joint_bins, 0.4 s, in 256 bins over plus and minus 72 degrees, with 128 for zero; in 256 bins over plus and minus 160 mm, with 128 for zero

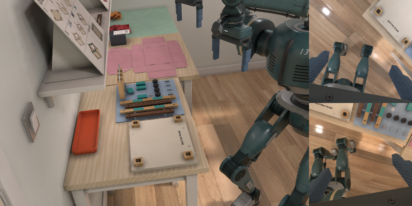R joints 12 137 15 100 142 -104 19, 296 -358 422, 0 0 -100, 0 -100 0, 110. L joints 142 2 -111 66 -36 97 -122, 416 -24 398, 0 0 -100, 0 -100 0, 110. Torso joints 337. Base. Camera 1099 584 840, -45 -71 -55, -81 58 -8

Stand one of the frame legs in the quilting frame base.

128 128 128 128 128 128 128 255 128 128 128 128 128 128 128 255 128 183 85 134
